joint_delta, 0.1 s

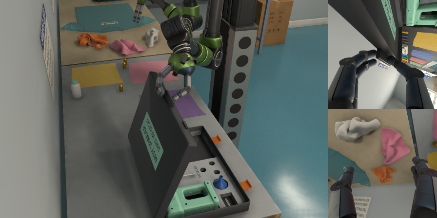R joints 48 -12 133 -38 -81 -120, 277 -549 243, 18 -29 -94, 36 91 -21, 126, tips 0 -75 146, 12 74 147, -12 74 147. L joints 44 -2 135 -40 -97 -58, 361 603 352, 54 64 -54, -84 40 -36, 23, tips 0 20 145, 12 -21 146, -12 -20 146. Torso joints 726. Base. Camera 563 1454 884, -18 -81 -56, -98 22 0

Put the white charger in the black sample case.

R499500500500499500500 L452537460454506491502t500502500i500500500m500500500 B500500500
